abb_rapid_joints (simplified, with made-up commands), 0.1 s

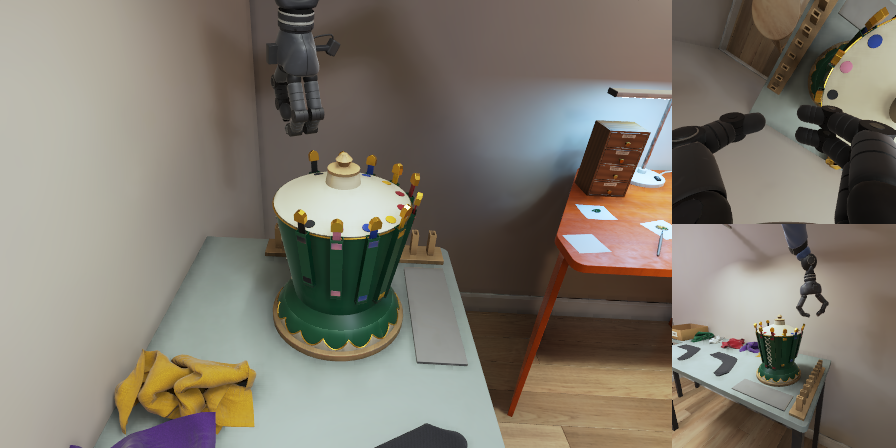R joints 121 6 -129 75 -64 31 4, 937 -6 334, 12 -6 -99, -89 44 -14, 37, tips 0 -34 160, 15 24 160, -15 25 160. Torso joints 718. Base. Camera 371 604 619, 51 -69 -52, -79 -61 3
MoveAbsJ [121.4,5.8,-128.8,75.2,-64.2,30.6,3.9], v10, fine, tool0;
g_MoveTo 36.5;
Set_thumb [0.0,-34.1,160.5];
Set_index [15.2,24.5,160.4];
Set_middle [-15.2,25.4,160.4];
Set_torso [717.9];
Set_base [0.0,0.0,0.0];

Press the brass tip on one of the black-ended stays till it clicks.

g_MoveTo 29.5;
Set_thumb [0.0,-28.2,158.7];
Set_index [15.2,23.2,160.4];
Set_middle [-15.2,23.4,160.5];
